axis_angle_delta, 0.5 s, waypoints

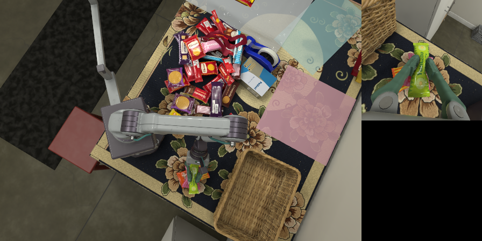R 183 -259 89, -33 -73 -59, -91 41 0, 14. Camera 159 -140 1007, 4 14 -99, 96 -27 0

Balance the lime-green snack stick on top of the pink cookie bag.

position: 0.1 0.2 -2.4; rotation: 0.78 0.13 0.61 0.1; gripper: 1.4
